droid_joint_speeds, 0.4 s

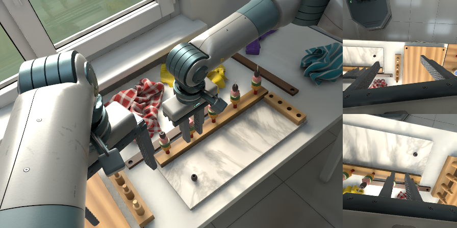R joints 102 4 -92 87 -83 89 -87, 591 95 124, 10 -1 -100, 16 99 0, 30. L joints -22 136 35 105 132 -83 36, 507 349 302, 0 0 -100, 0 100 0, 128. Torso joints 575. Camera 219 409 780, 53 -38 -76, -70 -69 -15

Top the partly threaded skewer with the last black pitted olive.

[-0.17, -0.22, -0.05, -0.05, -0.01, -0.09, 0.20, 0.79, 0.00, 0.00, 0.00, 0.00, 0.00, 0.00, 0.01, 0.00, 0.000]
